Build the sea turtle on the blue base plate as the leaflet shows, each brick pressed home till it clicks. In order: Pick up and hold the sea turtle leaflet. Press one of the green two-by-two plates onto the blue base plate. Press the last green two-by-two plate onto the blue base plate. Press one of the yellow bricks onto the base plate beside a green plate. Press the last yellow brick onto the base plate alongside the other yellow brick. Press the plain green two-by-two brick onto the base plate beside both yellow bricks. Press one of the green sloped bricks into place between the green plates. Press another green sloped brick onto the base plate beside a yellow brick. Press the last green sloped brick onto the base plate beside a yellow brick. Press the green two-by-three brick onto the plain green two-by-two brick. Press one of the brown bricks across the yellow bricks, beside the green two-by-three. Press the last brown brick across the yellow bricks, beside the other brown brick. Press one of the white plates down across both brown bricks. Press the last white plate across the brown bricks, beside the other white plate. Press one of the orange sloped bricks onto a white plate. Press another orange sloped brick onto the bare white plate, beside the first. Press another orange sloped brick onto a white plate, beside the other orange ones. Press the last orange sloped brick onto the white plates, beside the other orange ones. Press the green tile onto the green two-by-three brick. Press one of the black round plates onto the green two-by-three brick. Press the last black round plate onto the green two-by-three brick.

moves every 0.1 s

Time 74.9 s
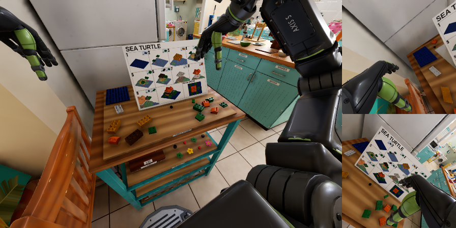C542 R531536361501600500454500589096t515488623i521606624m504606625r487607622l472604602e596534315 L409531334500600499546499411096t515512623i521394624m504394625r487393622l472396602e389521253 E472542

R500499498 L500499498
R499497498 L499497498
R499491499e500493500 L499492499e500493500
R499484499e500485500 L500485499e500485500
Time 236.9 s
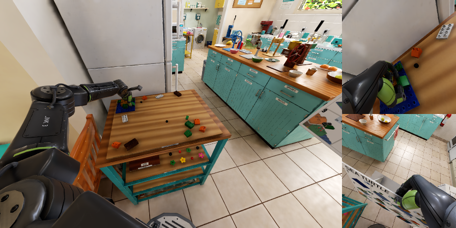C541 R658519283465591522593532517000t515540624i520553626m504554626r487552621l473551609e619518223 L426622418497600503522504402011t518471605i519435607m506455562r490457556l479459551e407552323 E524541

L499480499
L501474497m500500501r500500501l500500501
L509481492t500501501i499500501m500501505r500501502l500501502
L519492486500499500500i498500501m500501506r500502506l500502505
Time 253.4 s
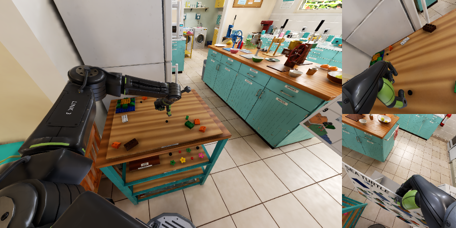C541 R658519283465591522593532517000t515540624i520553626m504553625r487552622l473551609e618518222 L491612380500600501556501417027t516482607i516424608m506456574r490460566l478461559e433541332 E524541

L548498481500493499500e547502506
L547498481499493499500e548503503
L547499481499494500500e550504500
L546498481500494500500e550505497
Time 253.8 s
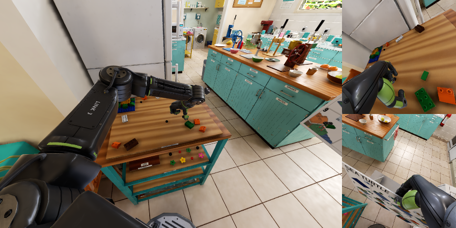C541 R658519283465591522593532517000t515540624i520553626m504553625r487552622l473551609e618518222 L513612372500600500564500423027t516482607i516424608m506456574r490460566l478461559e454542334 E524541

L540499484500494500500e544505494
L531501487500496500500
L518504492500498500500
L507507496
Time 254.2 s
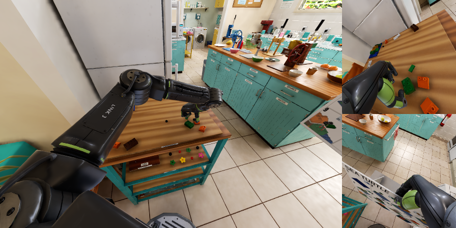C541 R658518283465591522593532517000t515540624i520553626m504553625r487552622l473551609e618518223 L524613367500600500568501427027t516482607i516424608m506456574r490460566l478461559e468543332 E524541

L501506499
hold
hold
hold
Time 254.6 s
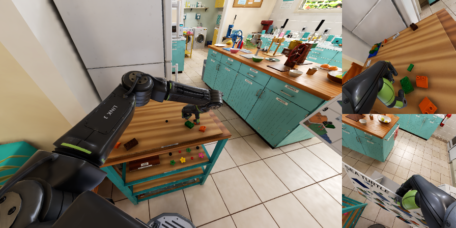C541 R658518283465591522593532517000t515540624i520553626m504553625r487552622l473551609e618518222 L525614367500600500568500427027t516482607i516424608m506456574r490460566l478461559e470545331 E524541

hold
hold
L497498500
hold
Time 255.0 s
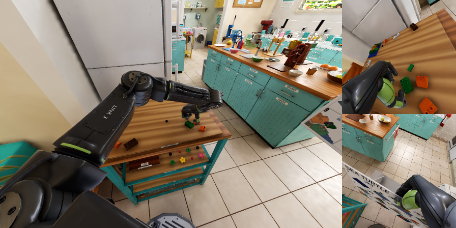C541 R658518283465591522593532517000t515540624i520553626m504553625r487552622l473551609e618518222 L525614367500600500568500427027t516482607i516424608m506456574r490460566l478461559e469544331 E524541

hold
hold
L499508500500500499500
L499517500
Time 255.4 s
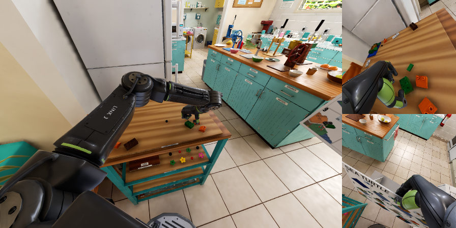C541 R658518283465591522593532517000t515540624i520553626m504553625r487552622l473551609e618518223 L525616368500600500568500427027t516482607i516424608m506456574r490460566l478461559e469545332 E524541

L499520500
L499516500
L499510500
L499506499
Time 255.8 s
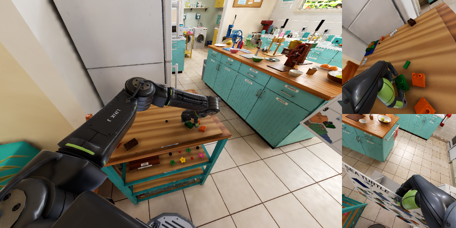C541 R658518283465591522593532517000t515540624i520553626m504553625r487552622l473551609e618518222 L525623368500600500568500427027t516482607i516424608m506456574r490460566l478461559e470550332 E524541

hold
hold
hold
Rt502519492m500498499r501497499 Lt501495500i501505500
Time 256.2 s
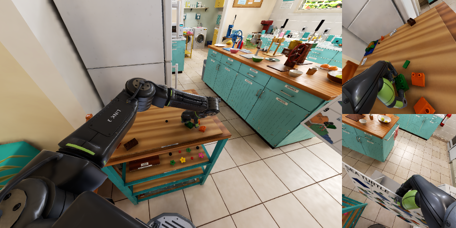C541 R658518283465591522593532517000t515540624i520553626m504553625r487552622l473551609e618518222 L525623368500600500568500427026t516482607i516424608m506456574r490460566l478461559e470550332 E524541

hold
L498500499i501505500
Li500505500
Lt499502499i500501499
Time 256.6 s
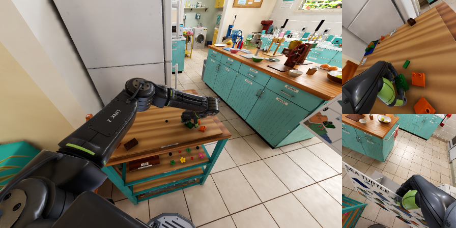C541 R658518283465591522593532517000t515540624i520553626m504553625r487551622l473551609e618518222 L525623368501600500568500427020t517478607i517430608m506456574r490460566l478461559e470550332 E524541

L499499500t499500499i500503499m500500498r500500498l501500499
Lt500497498i501503498m500500497r500500497l501500497
Lt500497499i500504499m500500497
Lt500498500i500503500m500500497r500500497l500500497
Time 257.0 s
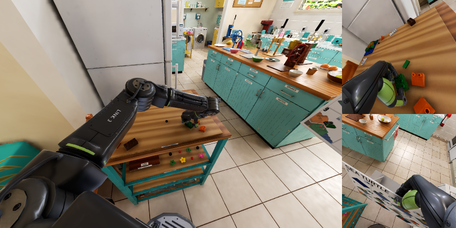C541 R658518283465591522593532517000t515540624i520553626m504553625r487551622l473551609e618518222 L525623368500600500568500427020t517478606i517430607m506456571r490460563l479461557e470550332 E524541

L498500499m500500497r500500497l500499498
Lm500500497r500499498
L498501499
hold
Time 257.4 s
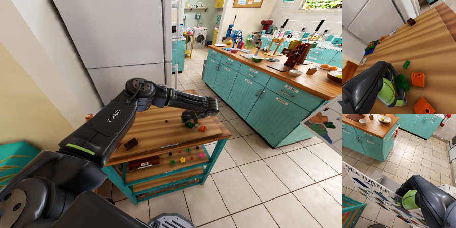C541 R658518283465591522593532517000t515540624i520553626m504553625r487551622l473551609e618518223 L525623368501600500568500427020t517478607i517430608m506456568r490459561l479460555e470550332 E524541

Li501504499r499499499
Lt500498499m500500499l500500499
Lt500497498i501505498m500499498r500499498l500499498
Lm500499498r500499498
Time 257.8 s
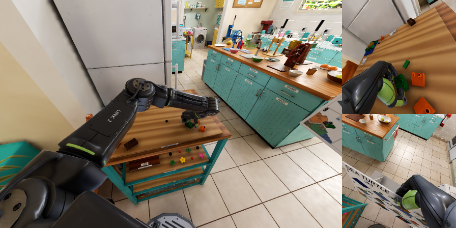C541 R658518283465591522593532517000t515540624i520553626m504553625r487551622l473551609e618518223 L525623368501600500568500427020t517478607i517430608m506456566r490458559l478459553e470550332 E524541

Lt499496498m500500497r500499497l500499498
Lm500500497
L496496500l500500498
L492486502
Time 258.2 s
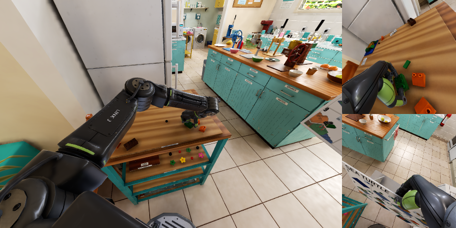C541 R658518283465591522593532517000t515540624i520553626m504553625r487551622l473551609e618518223 L524623368500600500568500427020t517478607i517430608m506455563r490457557l478459552e470550332 E524541

L480481507500502500500t500497499e481484503
L463484513500505500500t500499499i501504499m500500501l501500501
L451490517500507500500m500500503r500501502l501500502
L448493518499507500500t499499499l501501503
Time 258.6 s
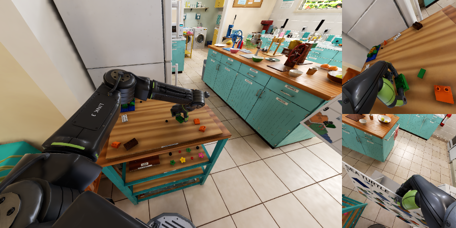C541 R658518283465591522593532517000t515540624i520553626m504553625r487551622l473551609e618517223 L508616374500600500562500422020t517478607i517430608m506456565r490458558l479459552e455544334 E524541

L448494518499507500500i500504499m500501503r500501502e452492500
L450494518500506500500e455493497
L450494519500506500500t500498499i501505498e455495494
L449495518500507500500t500497499m500499499r500499499l500499499e455498491
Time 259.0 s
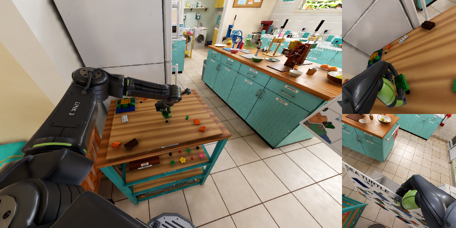C541 R658519283465591522593532517000t515540624i520553626m504553625r487551622l473551609e618518222 L487615382500600499554499416020t517478607i517430608m506456567r490459559l479460554e435542333 E524541

L449494519500507500500t500498499m500499498e455499488
Rt502518493m500499500r500496498 L448495518500506500500t500497499r500499498e459501487
L449494518500506500500m500500498l500500499e463501486
L449495518500507500500i501506498r500500498e464503484
